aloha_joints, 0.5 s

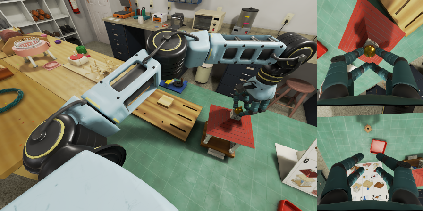R joints 146 80 -121 112 -71 109 114, 379 -369 319, 0 0 -100, -17 99 0, 26, tips 19 -22 131, 19 21 131, -19 22 131, -19 -21 131. L joints 106 7 -102 59 -71 90 104, 555 26 237, 0 0 -100, 58 81 0, 19, tips 19 17 130, 19 -19 131, -19 -7 127, -19 5 126. Torso joints 750. Base. Camera 112 52 590, 49 46 -74, 68 -73 0
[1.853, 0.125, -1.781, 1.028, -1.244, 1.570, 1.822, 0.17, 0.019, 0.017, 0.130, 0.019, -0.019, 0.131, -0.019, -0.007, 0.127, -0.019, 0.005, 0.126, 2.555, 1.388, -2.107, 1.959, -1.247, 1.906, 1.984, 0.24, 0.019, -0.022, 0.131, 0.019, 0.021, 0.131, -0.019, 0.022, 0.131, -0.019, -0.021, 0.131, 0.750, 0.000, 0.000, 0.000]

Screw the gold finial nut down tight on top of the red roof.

[1.821, 0.167, -1.695, 1.149, -1.318, 1.599, 0.718, 0.04, 0.019, 0.004, 0.125, 0.019, 0.002, 0.122, -0.019, 0.002, 0.123, -0.019, -0.002, 0.123, 2.555, 1.389, -2.107, 1.960, -1.247, 1.907, 1.985, 0.23, 0.019, -0.021, 0.131, 0.019, 0.021, 0.131, -0.019, 0.021, 0.131, -0.019, -0.021, 0.131, 0.751, 0.000, 0.000, 0.000]
